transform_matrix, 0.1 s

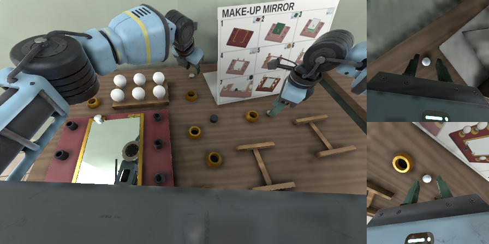R 514 -310 840, 0 0 -100, 87 -50 0, 43. L 712 -19 843, 34 -25 -91, -59 -81 0, 43. Base. Camera 204 3 1229, 52 2 -85, 4 -100 0
right matrix: 0.501 0.865 0.004 0.514 0.865 -0.501 0.001 -0.310 0.003 0.003 -1.000 0.840; gripper: 0.043
left matrix: 0.733 -0.592 0.335 0.712 -0.537 -0.806 -0.249 -0.019 0.417 0.002 -0.909 0.843; gripper: 0.043
base: 0.000 0.000 0.000

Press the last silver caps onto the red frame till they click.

right matrix: 0.502 0.865 0.005 0.514 0.865 -0.502 0.000 -0.310 0.002 0.004 -1.000 0.840
left matrix: 0.733 -0.592 0.335 0.712 -0.537 -0.806 -0.249 -0.019 0.417 0.003 -0.909 0.843
